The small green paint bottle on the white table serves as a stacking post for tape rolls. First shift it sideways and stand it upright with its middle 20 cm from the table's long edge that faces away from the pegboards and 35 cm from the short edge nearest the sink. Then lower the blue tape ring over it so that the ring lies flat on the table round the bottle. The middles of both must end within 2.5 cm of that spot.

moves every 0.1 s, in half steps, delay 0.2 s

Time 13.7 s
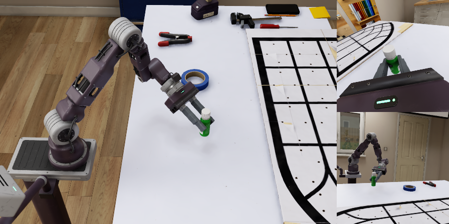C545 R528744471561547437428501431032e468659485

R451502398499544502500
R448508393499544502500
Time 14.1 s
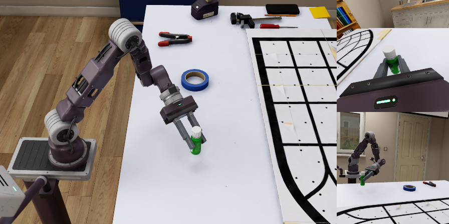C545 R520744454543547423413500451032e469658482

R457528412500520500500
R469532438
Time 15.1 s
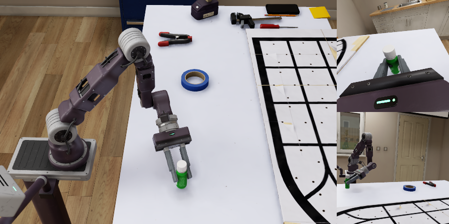C545 R508752429525547415404500472032e475660474

R500524497
R500514500
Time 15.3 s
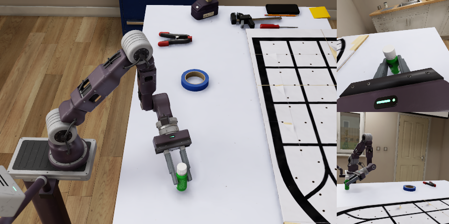C545 R508755428525547415404500472032e477662475

hold
hold
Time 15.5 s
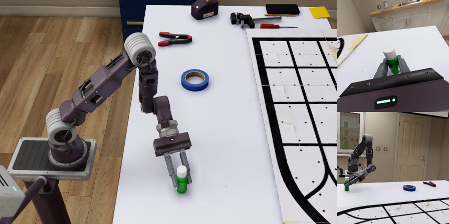C545 R508758428525547415404500472032e478664475

R500500500500500500534
hold
hold
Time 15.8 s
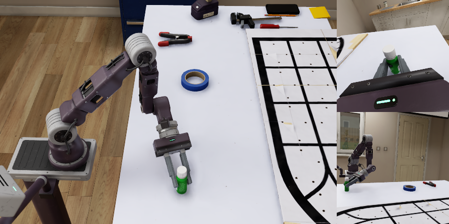C545 R508758428525547415404500472032e479665475

hold
hold
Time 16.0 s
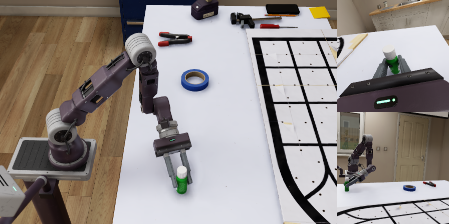C545 R508758428525547415404500472046e479665475

hold
hold
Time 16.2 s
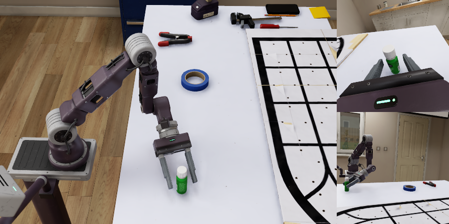C545 R508758428525547415404500472066e479665475

hold
R499478507
R495454514
R493422523
R492404530
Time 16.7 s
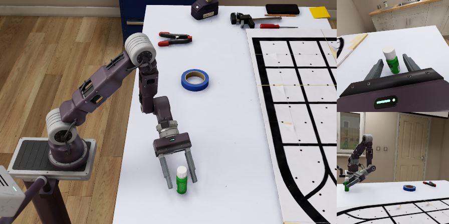C545 R508755429525547415404500472066e476661475

R497404548500494500500
R500418567500486503500
